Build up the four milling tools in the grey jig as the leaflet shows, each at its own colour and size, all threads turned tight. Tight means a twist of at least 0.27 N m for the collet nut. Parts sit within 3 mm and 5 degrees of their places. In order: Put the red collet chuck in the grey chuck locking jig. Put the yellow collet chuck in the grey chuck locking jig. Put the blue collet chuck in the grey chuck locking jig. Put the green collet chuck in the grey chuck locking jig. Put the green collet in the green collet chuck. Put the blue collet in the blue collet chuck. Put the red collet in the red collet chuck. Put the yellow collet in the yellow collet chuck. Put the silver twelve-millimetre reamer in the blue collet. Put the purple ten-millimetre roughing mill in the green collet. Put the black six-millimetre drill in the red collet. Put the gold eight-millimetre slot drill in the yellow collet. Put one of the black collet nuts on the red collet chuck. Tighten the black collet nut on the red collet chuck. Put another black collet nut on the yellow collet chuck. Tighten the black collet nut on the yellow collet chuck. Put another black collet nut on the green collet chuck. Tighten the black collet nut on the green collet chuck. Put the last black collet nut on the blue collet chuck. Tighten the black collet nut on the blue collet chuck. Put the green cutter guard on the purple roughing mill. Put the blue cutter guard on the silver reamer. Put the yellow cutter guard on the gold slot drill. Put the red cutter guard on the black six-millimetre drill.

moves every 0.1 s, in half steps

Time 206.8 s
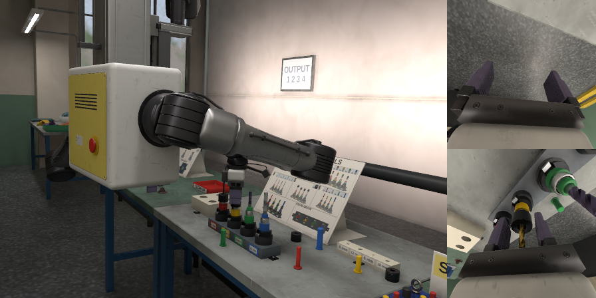C507 R513584555500600501503501400046e559537487 L428587598500600500562500421094e351565591

R502498500500384500500
R500500500500384500500e505472505
R500500500500384500500
R500500500498382500500
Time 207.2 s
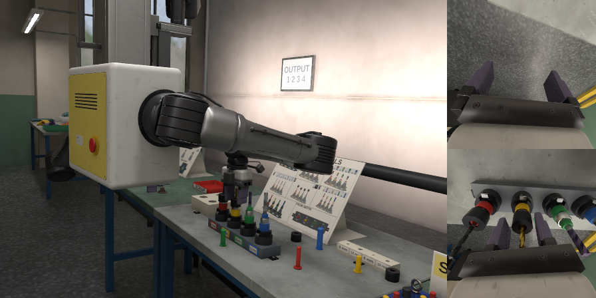C507 R513584555500600500578500437046e560532488 L429586598500600500562500421094e351565591

R500500500498382500500
R500500500500382500500
R500498500500382502500e503476505
R500500500500382502500
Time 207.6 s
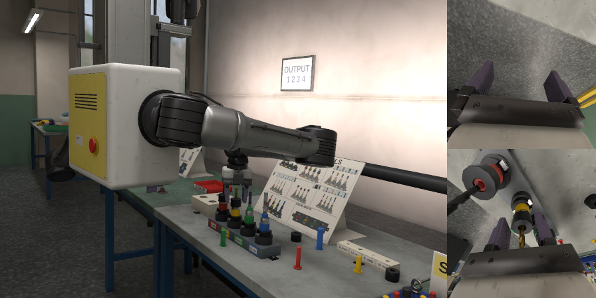C507 R513584555499600500598501520046e561528489 L428587598500600500562500421094e351565591

R500500500500384500500
R500500500500384500500
R500500500500382500500e501480504
R500500500500382500500
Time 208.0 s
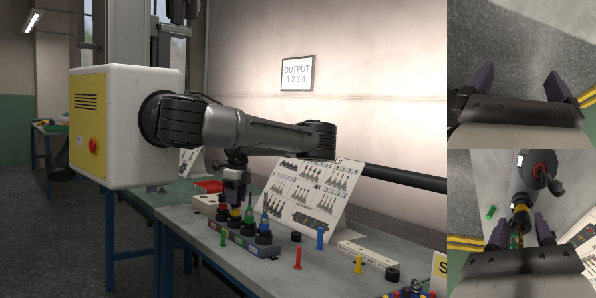C507 R513584555500600499548501588046e561524490 L428587598500600500562500421094e351565592

R500498500500382500500
R498500500500382500500
R500500500500382500500e499480506
R500500500500382502500
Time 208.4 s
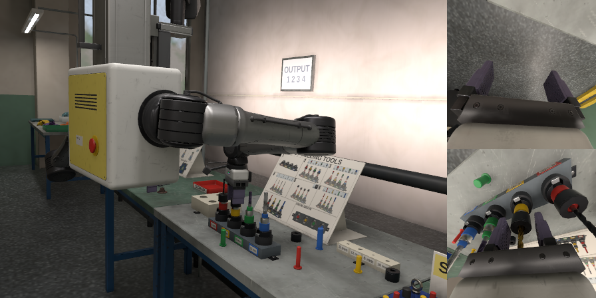C507 R513584555500600499463501593046e561521491 L428586598500600500562500421094e351565592

R502500500500382502500
R500500500500382500500
R500500500502382500500
R500500500500382500500e499484504
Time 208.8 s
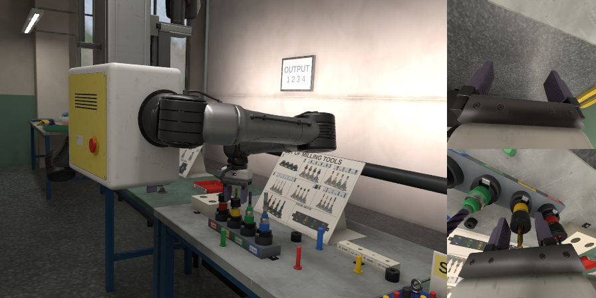C507 R513584555500600500405500532046e561518492 L428587598500600500562500421094e351565591

R500500498500384500500
R500498500500390500477
R500500500500432500500
R500500500500476500500
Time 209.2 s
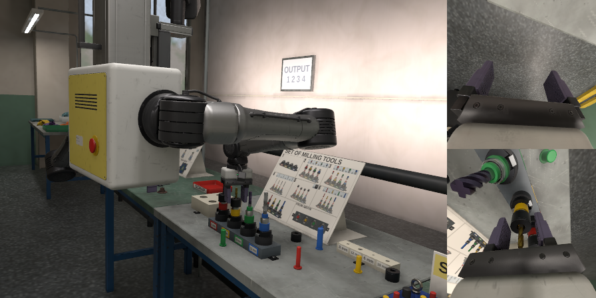C507 R513584555501600500405501470045e560516492 L428586598500600500562500421094e351565592

hold
hold
hold
R500500500500508500500
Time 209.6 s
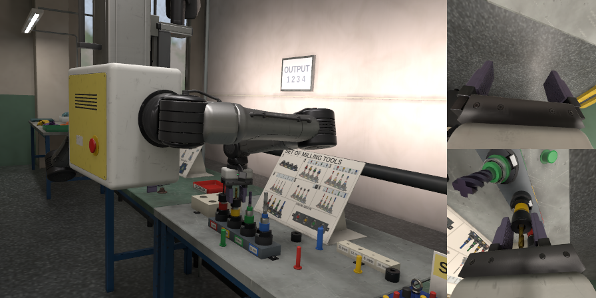C507 R513583555501600500405500470035e560516492 L429586598500600500562500421094e351565592

R500500500500548500500e500500500
R500500500500592500500
R500500500500614500500
R500500500500618500500
